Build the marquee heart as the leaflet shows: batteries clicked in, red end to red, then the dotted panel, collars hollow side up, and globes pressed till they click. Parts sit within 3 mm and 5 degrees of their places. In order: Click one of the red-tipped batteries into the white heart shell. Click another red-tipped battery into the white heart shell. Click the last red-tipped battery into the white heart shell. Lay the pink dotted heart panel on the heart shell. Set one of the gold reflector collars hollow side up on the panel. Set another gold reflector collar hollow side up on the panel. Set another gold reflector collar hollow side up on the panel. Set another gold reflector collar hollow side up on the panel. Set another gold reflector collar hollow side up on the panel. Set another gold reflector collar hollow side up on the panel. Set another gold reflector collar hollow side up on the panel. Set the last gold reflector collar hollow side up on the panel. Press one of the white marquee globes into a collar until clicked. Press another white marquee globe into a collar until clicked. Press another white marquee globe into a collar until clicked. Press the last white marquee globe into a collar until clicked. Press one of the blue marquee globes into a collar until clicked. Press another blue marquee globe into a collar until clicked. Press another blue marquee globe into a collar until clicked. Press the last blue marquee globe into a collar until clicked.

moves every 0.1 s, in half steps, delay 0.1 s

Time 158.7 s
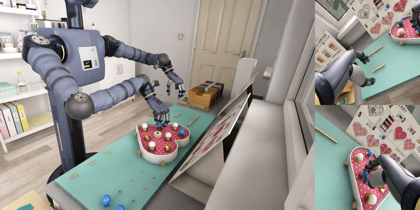C523 R508603439502600500584498446015t514529624i524560625m506561625r490543556l478542551e435563390 L528586500500600500416500554056t515489624i524418626m506418625r490460566l478461559e484548589

hold
R500520498
R500512498
R500512498
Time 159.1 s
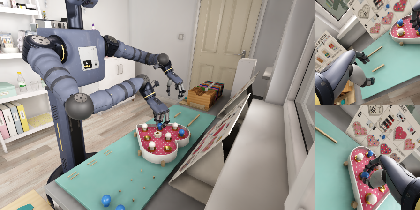C523 R508603439501600500584499446015t514530624i524560625m506561625r490543556l478542551e435563390 L528586500500600500416500554056t515489624i524418626m506418625r490460566l478461559e484548589

hold
hold
R500506498t501514496i499493498m500493497
R500500498t500499500i500499500m500499500e502492496
R500500500t500498500i500501500m500501500
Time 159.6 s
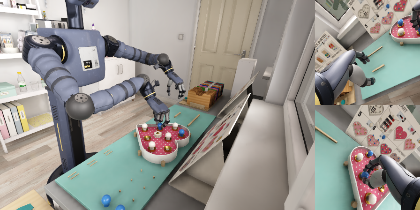C523 R508603439500600500584500446017t514529624i524560626m506561625r490543556l478542551e435562389 L528586500500600500416500554056t515489624i524418626m506418625r490460566l478461559e484548590

Rt500498500i500503500m500503500
R498500500t500497500i500504500m500504500
R498496500t500493500i500510500m500509500r500499502l500499501
R500488500t500487500i499517500m500516500r500497503l500499503
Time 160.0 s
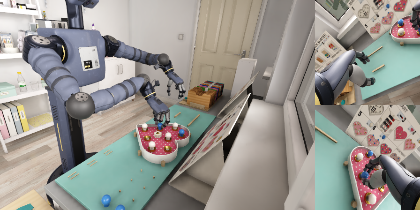C523 R507602439500600500584500446026t514524624i524565626m506566625r490543556l478541551e436562389 L528586500500600500416500554056t515489624i524418626m506418625r490460566l478461559e484548590

R500480496t501490500i499514500m500513500r500499505l500499503
R495474480t501495500i500508500r500499503l501498506
R489472459r500500502l500500503
R481482431r500501504l500500503
